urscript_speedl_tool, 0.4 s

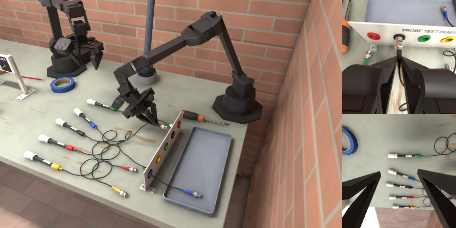R -321 422 828, -4 100 7, 94 6 -35, 66. L -61 543 631, 52 82 -24, -40 -1 -91, 7. Camera 628, 0 62 78, 100 0 0

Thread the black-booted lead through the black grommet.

speedl(in_tool([0.000, 0.000, 0.000, 0.00, 0.00, 0.00]), a=5) # right
rq_move(0) # right
speedl(in_tool([-0.020, 0.000, 0.054, -0.01, -0.01, 0.05]), a=5) # left
rq_move(246) # left
